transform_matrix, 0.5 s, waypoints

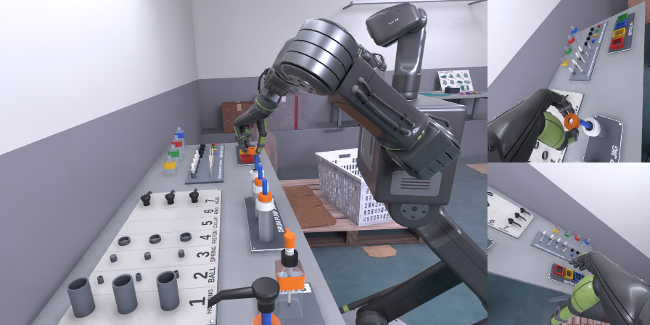R 328 -345 334, 0 0 -100, 100 0 0, 96, tips 15 -12 123, 21 106 124, 4 106 125, -13 107 122, -28 104 102. L 423 20 183, 0 1 -100, -88 48 0, 27, tips 15 -25 124, 24 -67 125, 6 -67 125, -10 -42 56, -22 -41 51. Base. Camera 281 833 413, 20 -93 -31, -98 -19 -4
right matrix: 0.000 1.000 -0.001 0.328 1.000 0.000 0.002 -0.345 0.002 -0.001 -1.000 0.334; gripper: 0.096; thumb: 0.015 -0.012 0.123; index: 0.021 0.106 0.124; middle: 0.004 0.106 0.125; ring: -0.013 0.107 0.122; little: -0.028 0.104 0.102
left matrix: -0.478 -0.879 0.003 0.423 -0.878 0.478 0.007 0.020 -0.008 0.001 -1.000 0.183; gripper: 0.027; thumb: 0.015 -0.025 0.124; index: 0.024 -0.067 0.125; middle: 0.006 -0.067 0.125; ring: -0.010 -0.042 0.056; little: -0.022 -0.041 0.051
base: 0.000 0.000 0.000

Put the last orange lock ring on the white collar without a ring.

right matrix: 0.000 1.000 -0.001 0.328 1.000 0.000 0.001 -0.345 0.001 -0.001 -1.000 0.334
left matrix: -0.479 -0.878 -0.001 0.414 -0.878 0.479 0.006 0.012 -0.004 0.004 -1.000 0.182; gripper: 0.012; thumb: 0.016 -0.035 0.121; index: 0.023 -0.062 0.123; middle: 0.006 -0.062 0.123; little: -0.021 -0.040 0.052
